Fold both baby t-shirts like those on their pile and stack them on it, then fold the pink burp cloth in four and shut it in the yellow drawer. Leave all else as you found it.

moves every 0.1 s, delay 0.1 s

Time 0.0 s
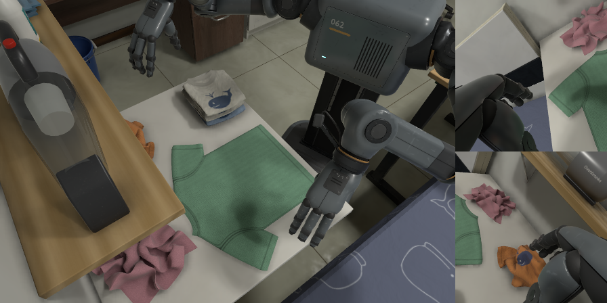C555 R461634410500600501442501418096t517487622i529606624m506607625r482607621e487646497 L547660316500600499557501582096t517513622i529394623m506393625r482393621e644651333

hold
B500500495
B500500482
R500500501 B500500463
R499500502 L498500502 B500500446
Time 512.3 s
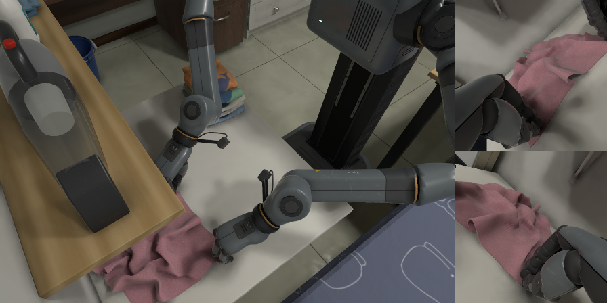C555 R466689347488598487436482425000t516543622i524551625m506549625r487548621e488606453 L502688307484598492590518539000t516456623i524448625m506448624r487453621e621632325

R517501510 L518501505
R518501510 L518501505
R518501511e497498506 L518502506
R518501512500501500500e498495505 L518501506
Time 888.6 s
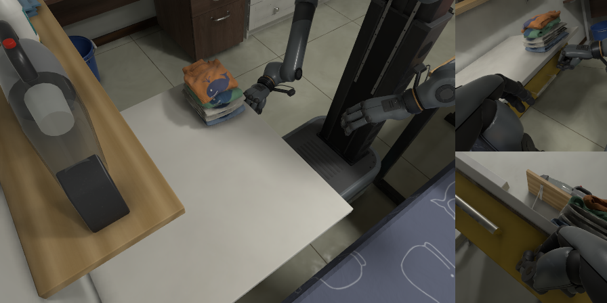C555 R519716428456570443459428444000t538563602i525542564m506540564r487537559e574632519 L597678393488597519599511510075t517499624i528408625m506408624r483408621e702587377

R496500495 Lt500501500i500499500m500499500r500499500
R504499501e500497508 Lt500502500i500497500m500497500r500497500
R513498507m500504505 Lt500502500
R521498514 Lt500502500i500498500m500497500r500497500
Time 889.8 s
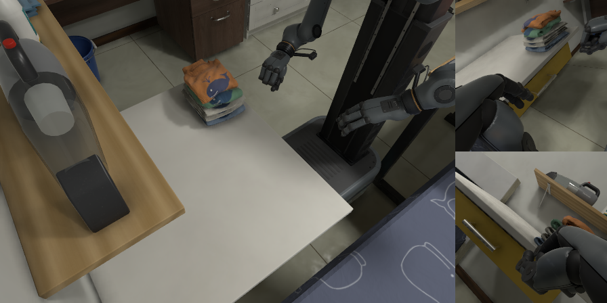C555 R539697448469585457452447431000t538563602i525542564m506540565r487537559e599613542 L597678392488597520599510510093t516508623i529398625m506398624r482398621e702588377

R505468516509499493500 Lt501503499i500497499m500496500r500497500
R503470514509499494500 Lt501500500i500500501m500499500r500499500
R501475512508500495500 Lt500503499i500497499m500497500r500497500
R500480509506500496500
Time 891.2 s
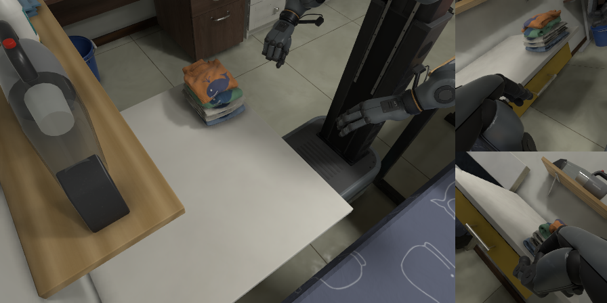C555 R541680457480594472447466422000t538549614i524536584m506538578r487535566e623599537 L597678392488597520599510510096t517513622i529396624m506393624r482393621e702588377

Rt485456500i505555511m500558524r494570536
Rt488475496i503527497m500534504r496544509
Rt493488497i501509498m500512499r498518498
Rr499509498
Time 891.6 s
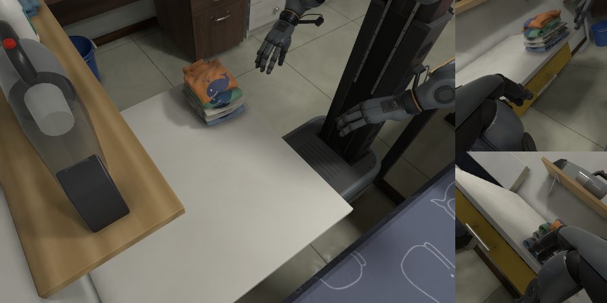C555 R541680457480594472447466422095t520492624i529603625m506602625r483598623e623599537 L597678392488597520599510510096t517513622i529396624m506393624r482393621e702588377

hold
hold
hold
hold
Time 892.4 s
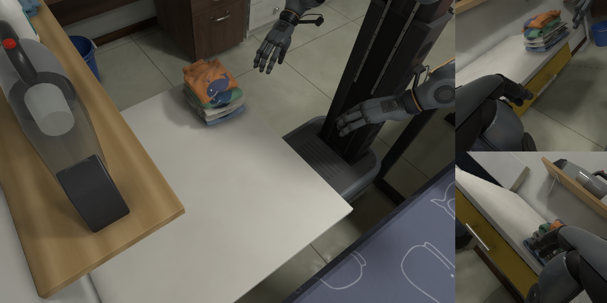C555 R541680457480594472447466422096t517487622i529606623m506606625r482607621e623599537 L597678392488597520599510510096t517513622i529396624m506393624r482393621e702588377

hold
hold
hold
hold
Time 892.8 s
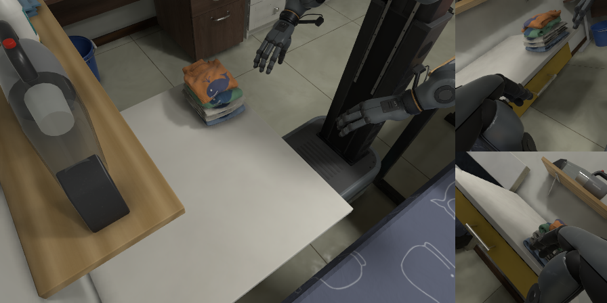C555 R541680457480594472447466422096t517487622i529606623m506606625r482607621e623599537 L597678392488597520599510510096t517513622i529396624m506393624r482393621e702588377

done
